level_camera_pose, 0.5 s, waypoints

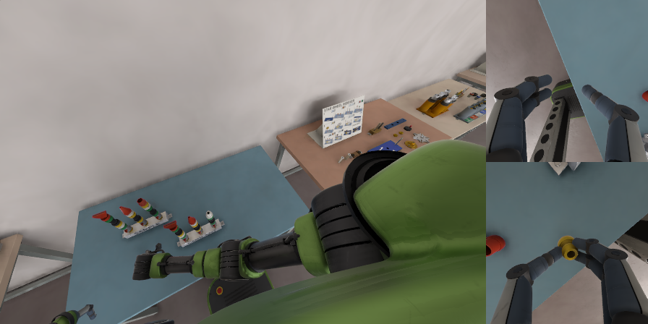R -385 916 69, 12 99 -3, 96 -12 -26, 13, tips 0 -14 142, 12 16 146, -12 16 146. L -579 854 -124, 0 99 -13, 2 13 99, 45, tips 0 32 145, 12 -31 147, -12 -31 146. Base. Camera 1788, 0 79 61, 100 0 0
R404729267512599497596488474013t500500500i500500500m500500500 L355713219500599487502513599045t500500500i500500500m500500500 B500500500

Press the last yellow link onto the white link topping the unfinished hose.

R404724267512599496595487473000t500526486i500476489m500474488 L355713219500599487502513599046t500499500m500500501
